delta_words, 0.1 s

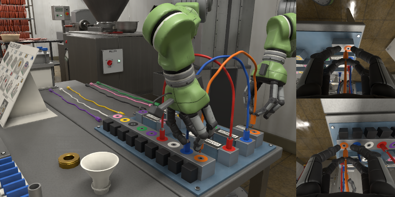R 107 251 529, 28 94 21, -63 1 78, 23, tips 18 -19 147, 18 19 146, -18 9 146, -18 -10 146. L 323 252 711, -27 94 -22, 63 -1 -78, 23, tips 18 20 147, 18 -19 147, -18 -9 146, -18 10 146. Base. Camera 355, 0 29 96, 100 0 0

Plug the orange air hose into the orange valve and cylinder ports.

R near 1 tipaway 0 open 1t500499500i500500500m500448449r500552451 L near 1 close 1t500500500i500501500m500551451r500449452 B500500500
